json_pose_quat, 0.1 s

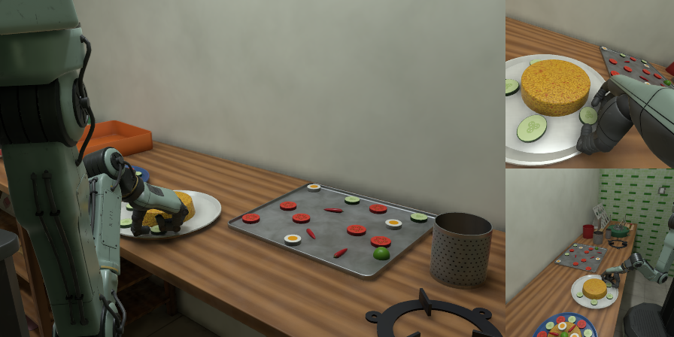R 494 175 8, 15 23 -96, 82 -57 0, 28, tips 22 23 129, 22 89 131, 8 53 89, -13 48 79. Base. Camera -354 -586 547, 82 47 -33, 49 -87 -4
{"arm": {"position": [0.494, 0.175, 0.008], "rotation": [0.065, -0.878, -0.459, -0.122], "gripper": 0.028, "thumb": [0.022, 0.023, 0.129], "index": [0.022, 0.089, 0.131], "middle": [0.008, 0.053, 0.089], "ring": [-0.013, 0.048, 0.079]}, "base": [0.000, 0.000, 0.000]}

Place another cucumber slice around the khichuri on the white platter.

{"arm": {"position": [0.496, 0.173, 0.015], "middle": [0.008, 0.053, 0.090], "ring": [-0.013, 0.048, 0.080]}}
